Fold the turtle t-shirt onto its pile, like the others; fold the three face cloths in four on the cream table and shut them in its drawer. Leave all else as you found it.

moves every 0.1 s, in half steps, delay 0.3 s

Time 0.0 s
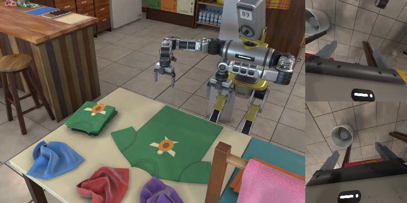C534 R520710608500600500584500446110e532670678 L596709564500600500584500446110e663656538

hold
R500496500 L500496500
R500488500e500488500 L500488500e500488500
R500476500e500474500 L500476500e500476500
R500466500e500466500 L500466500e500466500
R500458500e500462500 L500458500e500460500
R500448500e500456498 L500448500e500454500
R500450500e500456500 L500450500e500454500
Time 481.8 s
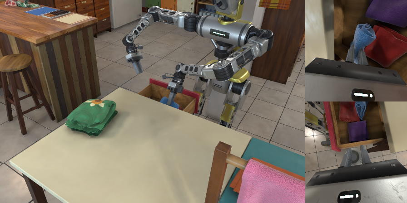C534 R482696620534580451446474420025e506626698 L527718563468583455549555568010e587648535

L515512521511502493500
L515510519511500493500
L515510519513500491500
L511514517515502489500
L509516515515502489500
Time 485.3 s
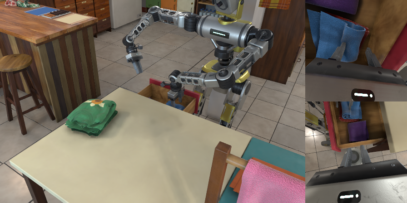C534 R482696620534580451446474420025e506626698 L540732582511598514562482576061e592660536

L498488498
L498476496498498500500
L496470496
L496470496498500502500
L498472496498500502500
L498472496498500502500
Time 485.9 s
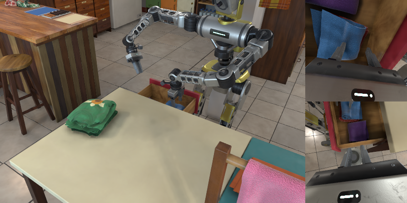C534 R482696620534580451446474420025e506626698 L539728581511599513562483577061e592658535

L496470496
L498474498498500500500
L498484498
hold
hold
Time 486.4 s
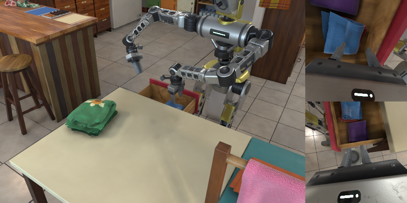C534 R482696620534580451446474420025e506626698 L539720580509599511562486577061e591654533

hold
hold
hold
L502502500
hold
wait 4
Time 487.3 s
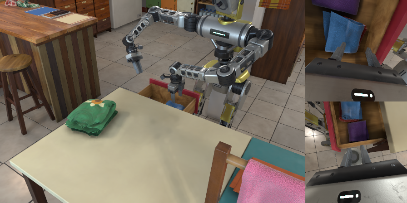C534 R482696620534580451446474420025e506626698 L539719580509599511562486577061e591653532

Re498494500
Le504506500
Re498490498 Le504508500
hold
L500498500
R508500505498500502500e506488506 L500492498e500502500
R526504524496500504500 L500470494498500502500e501484488
R543506541494500506500 L503452490496500506500
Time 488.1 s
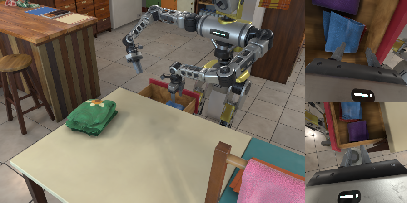C534 R483696620534580451446474420025e506624698 L539719580509599511562486577061e592654533

R549504546491500507500 L503446490494500506500
R549506546491500507500 L503446490
R549508546492500505500 L501446488496500502500
R549506546494500506500 L501448488496500504500
R547506545493500508500 L503448490496500504500
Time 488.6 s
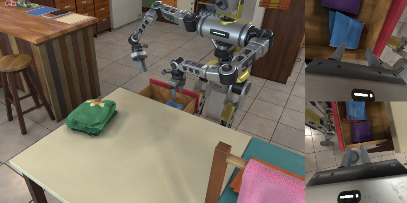C534 R492698628530579447447467422025e516616706 L539709578506600508562490577061e592648528

R548510535493500508500 L507452484496500504500
R546522507495502508500 L520464473496504502500
R545532485497504508500 L530476466498508502500
R546534477497504508500 L533478462500510500500
R544534477497504510500 L533478462500510500500
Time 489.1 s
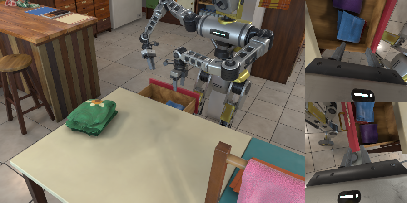C534 R505700639524577441449458424025e527610713 L541695574503600504563496578061e594640523

R544534477497504510500 L533478462498510502500
R546534477497504508500 L533478462498508502500
R544534477499504508500 L533478462498508500500
R544534479499502510500 L533478462498510500500
R544534477497502510500 L533478462500510500500
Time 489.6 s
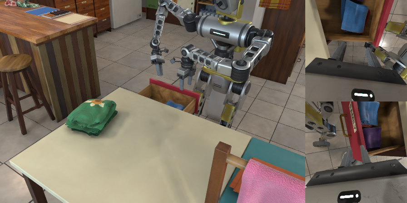C534 R518710632515577438450452428025e522612710 L550688564501600502570498571061e604637514

R544534475497504510500 L533478462500508500500
R544536479497506510500 L533478462498508500500
R543534481497504510500 L533478462498508500500
R544534479497504510500 L533478462498508502500
R539532481499504508500 L530482466498510502500
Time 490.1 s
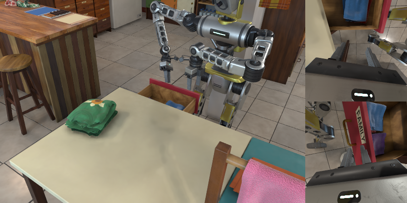C534 R530720626506577437453446430025e507621699 L559682553500600501576499565061e616633507

R525522486500504506500 L528488474500508500500
R513516491500502506500 L523492480500506498500
R507514490500502504500 L523492480500506500500
R507514490500502504500 L523492480500506500500
R509514491500502506500 L523492482500506500500
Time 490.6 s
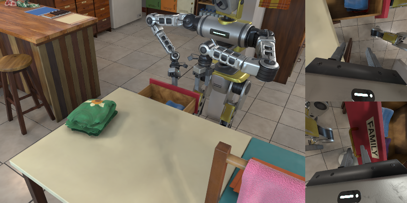C534 R540727621498576435454442433025e503637692 L567677544500600500581500559061e627630503

R507512492500504504500 L519494485
R504506496 L511498493500502498500
hold
hold
R498508496
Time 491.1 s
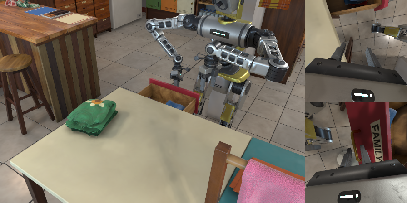C534 R542731618493576435455440434025e503643689 L573675539499600500583501555061e634630501

R499514490
R499516488e493516481
R499516490
R501516490
R501514490 L500500500
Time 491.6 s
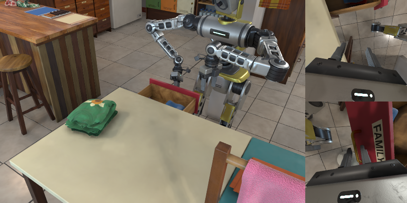C534 R542733617493576435455440434025e502646687 L573675539500600500583500555061e634630501

R500508494
hold
R500500500
hold
R500500500500500500490
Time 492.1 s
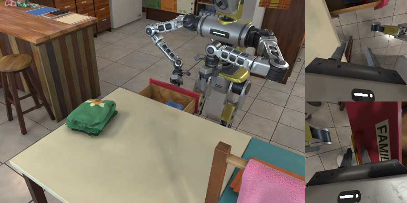C534 R542736615493576435455440434025e502649685 L573675539500600500583500555061e634629501

hold
hold
hold
R500500500500500500484
hold
hold
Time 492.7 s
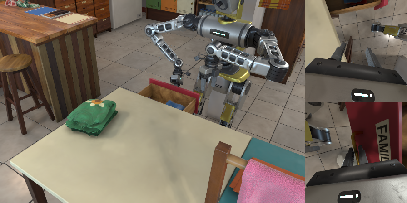C534 R542736615493576435455440434015e502649685 L573675539500600500583500555061e634629501

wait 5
R500500498
R498500496
R495500492
R493500489
R489500483
R486500477
